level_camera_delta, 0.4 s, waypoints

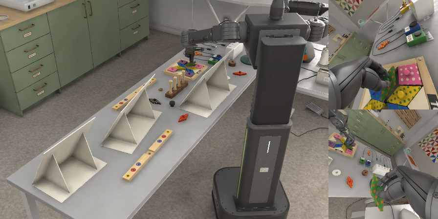R 631 912 2204, 0 100 0, -46 0 89, 9, tips 13 27 105, 20 49 105, 6 48 105, -9 35 51, -18 34 46. L 180 1189 2330, 0 100 0, 0 0 -100, 8, tips 13 -28 105, 21 -47 106, 5 -50 106, -9 -34 51, -18 -34 47. Base. Camera 1249, 0 56 83, 100 1 0

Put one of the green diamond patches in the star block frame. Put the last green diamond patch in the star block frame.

R500500500500500500491t500504499i500498500m500498499r500500500l500500500 L500502500500500500492t501494498i499502499m500504499r500500500l500500500 B500500500
